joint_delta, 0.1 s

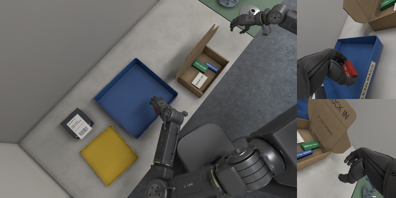R joints 35 58 -45 90 80 -46 -23, 550 -297 1033, 6 5 -100, 78 62 8, 36, tips 12 15 104, 17 63 105, 3 64 105, -10 63 102, -23 65 91. L joints 5 58 -37 122 16 -60 40, 424 267 970, 4 18 -98, -97 22 1, 48, tips 12 -8 105, 18 -69 105, 3 -68 105, -10 -68 102, -23 -65 92. Torso joints 908. Base. Camera 254 440 1986, 22 -14 -96, -52 -85 1

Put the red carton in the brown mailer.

R500500500500501500500499t500500500i500500500l500500500 L556439438506511490402485t500497500i500502500m500501500r500500500l500500500 B500500500
